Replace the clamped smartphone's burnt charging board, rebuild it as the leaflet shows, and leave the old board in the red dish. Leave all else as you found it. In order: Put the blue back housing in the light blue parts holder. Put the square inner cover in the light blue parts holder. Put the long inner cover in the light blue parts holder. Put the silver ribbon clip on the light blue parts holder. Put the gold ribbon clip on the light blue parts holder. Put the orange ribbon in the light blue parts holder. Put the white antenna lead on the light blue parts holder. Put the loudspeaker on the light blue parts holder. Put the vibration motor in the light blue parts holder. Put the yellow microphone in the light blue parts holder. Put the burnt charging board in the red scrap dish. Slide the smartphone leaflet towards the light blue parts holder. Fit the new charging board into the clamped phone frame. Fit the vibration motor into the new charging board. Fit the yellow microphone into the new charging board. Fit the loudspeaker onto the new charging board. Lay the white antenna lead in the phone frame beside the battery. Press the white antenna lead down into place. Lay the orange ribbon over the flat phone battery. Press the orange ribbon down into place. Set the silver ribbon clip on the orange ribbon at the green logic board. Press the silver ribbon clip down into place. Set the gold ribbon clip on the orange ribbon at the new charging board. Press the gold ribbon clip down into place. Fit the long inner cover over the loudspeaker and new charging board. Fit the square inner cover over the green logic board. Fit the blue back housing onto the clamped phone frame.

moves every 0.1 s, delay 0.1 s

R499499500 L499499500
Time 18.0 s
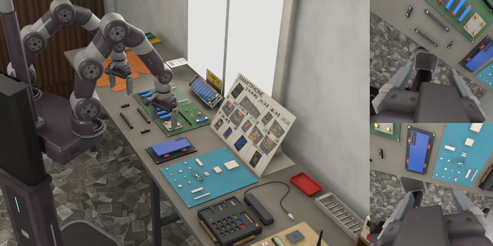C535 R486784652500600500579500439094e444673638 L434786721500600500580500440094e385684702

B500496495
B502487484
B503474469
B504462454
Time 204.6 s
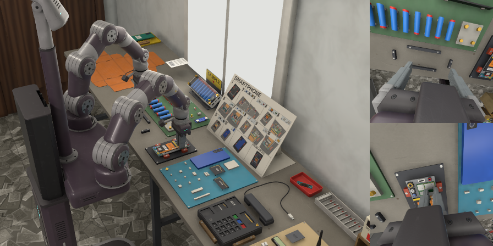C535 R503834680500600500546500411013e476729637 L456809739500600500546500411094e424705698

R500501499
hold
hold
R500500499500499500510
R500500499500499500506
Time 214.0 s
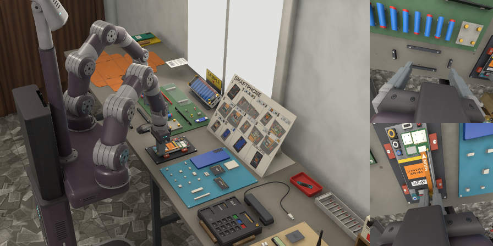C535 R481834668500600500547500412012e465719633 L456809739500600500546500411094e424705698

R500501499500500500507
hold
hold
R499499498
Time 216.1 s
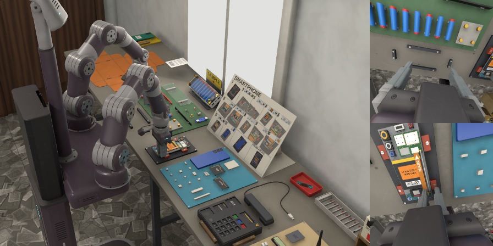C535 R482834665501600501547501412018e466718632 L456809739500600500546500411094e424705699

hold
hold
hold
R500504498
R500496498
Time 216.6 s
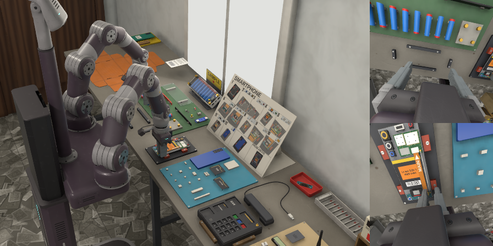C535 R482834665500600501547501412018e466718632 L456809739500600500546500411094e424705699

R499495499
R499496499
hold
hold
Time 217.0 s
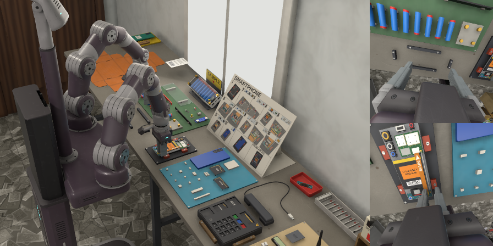C535 R482833665500600500547500412019e465717631 L456809740500600500546500411094e424705698

hold
R500499499
hold
R500499498
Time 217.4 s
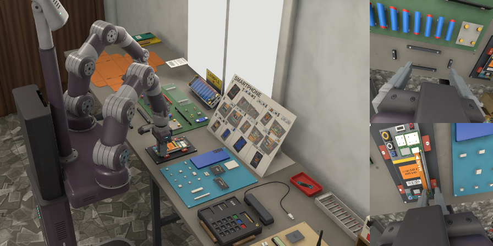C535 R482833665500600500547500412019e465717631 L456809740500600500546500411094e424705698

hold
hold
hold
R500494499500500500540
R501488498500500500540
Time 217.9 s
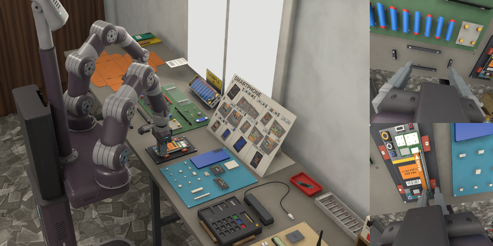C535 R482833665500600500547500412020e465717631 L456809739500600500546500411094e424705698

R508483493500500500540
R518483487500500500521
R528489480
R536496475
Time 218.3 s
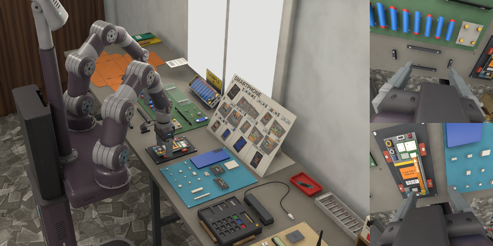C535 R488826661500600500547500412080e468712625 L456809739500600500546500411094e424705698

R540499473
R540500472
R540500472
R540500472
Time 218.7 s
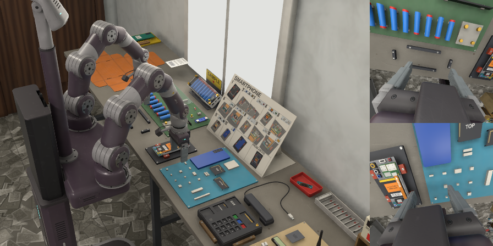C535 R505826649500600500547501412080e478713618 L456809739500600500546500411094e424705698

R540500472
R540500471
R540500472
R540500472
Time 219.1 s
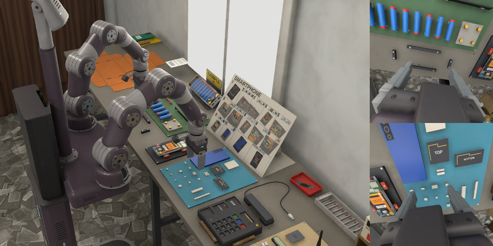C535 R521826639500600500547501412080e486714613 L456809739500600500546500411094e424705698

R540501472
R538503473
R532511478
R523518484
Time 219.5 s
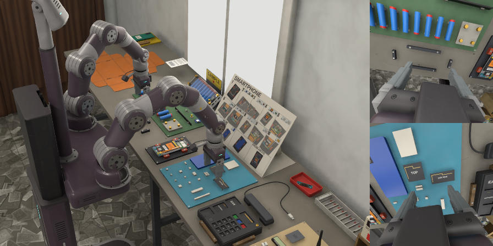C535 R540827625500600500547501412080e497721605 L456809739500600500546500411094e424705698

R513518491
R506513496
R502506498
hold
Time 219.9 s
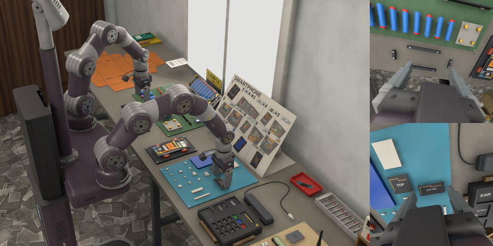C535 R545833622500600500547500412080e501725604 L456809739500600500546500411094e424705698

R499500500
hold
hold
hold
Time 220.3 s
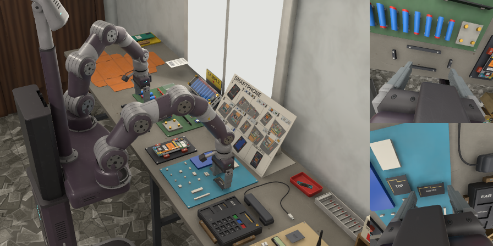C535 R545834622500600500547500412080e501726604 L456809739500600500546500411094e424705698

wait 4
R499499500
hold
hold
hold
R499505499
R499509499
R500508499
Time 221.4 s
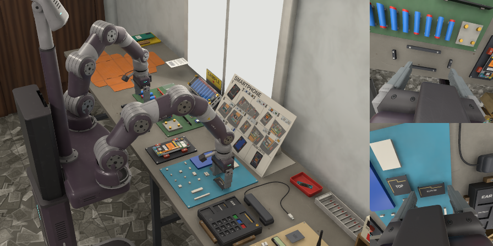C535 R545835622500600500547500412080e501726605 L456809739500600500546500411094e424705698

R500506499
R499503499
hold
hold
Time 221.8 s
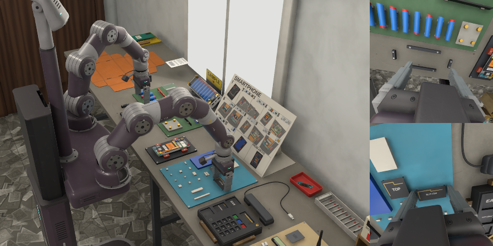C535 R545838622500600500547500412080e503729605 L456809739500600500546500411094e424705698

hold
R499500500500500501460
R499500500500500501460
R500500499500500500490
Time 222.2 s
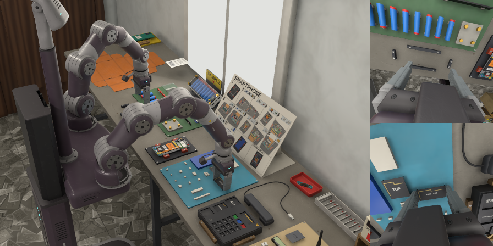C535 R545838622500600500547500412071e503729605 L456809739500600500546500411094e424705698

R500500499501500500490
R499500499501500500490
hold
hold
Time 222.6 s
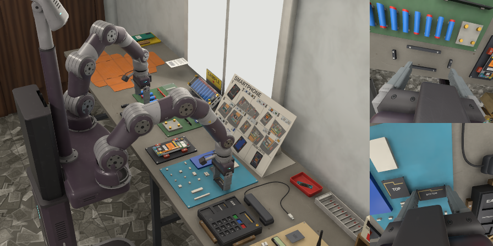C535 R545838622500600500547500412071e503729605 L456809739500600500546500411094e424705698

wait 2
R499498500500500500500
R500494500
R500484499
R497476500
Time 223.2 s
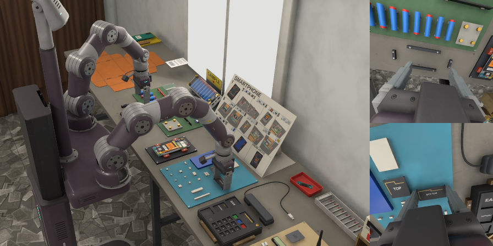C535 R545836622500600500547500412071e502728605 L456809739500600500546500411094e424705698

R487473508
R477475517
R468484524
R461494528
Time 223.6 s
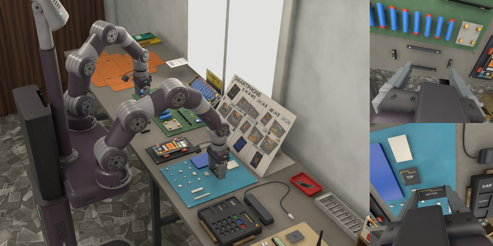C535 R536825629500600500547500412071e493718607 L456809739500600500546500411094e424705698

R459499530
R459499530
R458499529
R459499529
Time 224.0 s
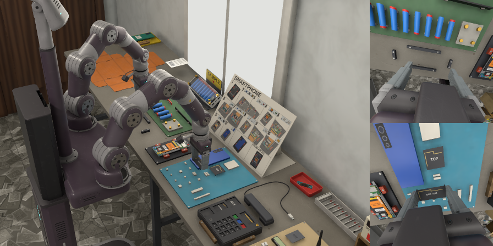C535 R518825642501600500547500412071e484714615 L456809739500600500546500411094e424705698

R459499530
R458500530
R459500530
R459499529
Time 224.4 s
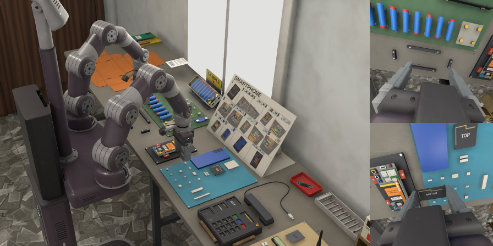C535 R503825654501600500547499412071e476713621 L456809739500600500546500411094e424705698

R459499529
R460501529
R464505526
R470509521
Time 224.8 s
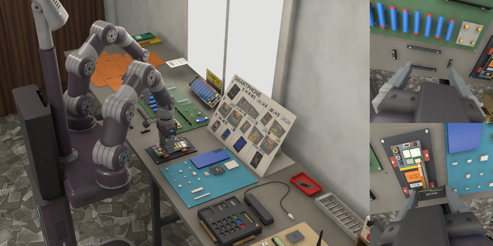C535 R484826669500600500547499412071e465714630 L456809739500600500546500411094e424705698

R481512513
R490512506
R496507502
hold
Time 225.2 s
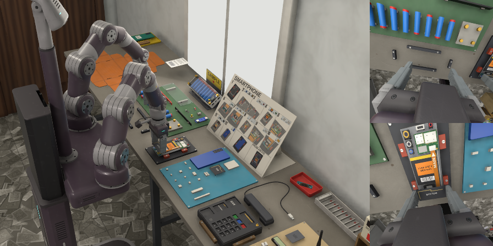C535 R478830673500600500547500412071e462718634 L456809739500600500546500411094e424705698

hold
hold
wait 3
R500504499
R500509499
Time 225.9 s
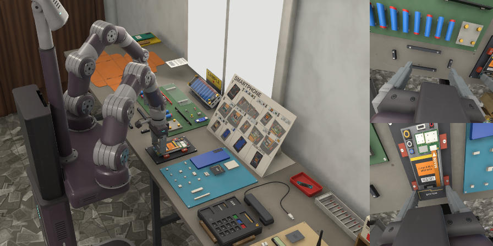C535 R478831673500600500547500412071e462718634 L456809739500600500546500411094e424705698

R500508499
R500505499
R499503498
R500502499
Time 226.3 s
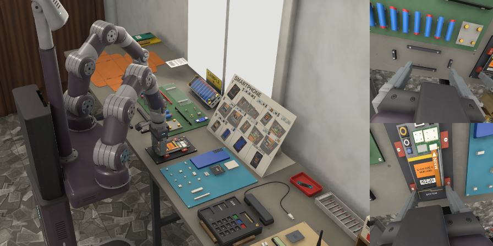C535 R478834673500600500547500412071e463720635 L456809739500600500546500411094e424705698

R500505499
R500509499
R500512499
R500514499
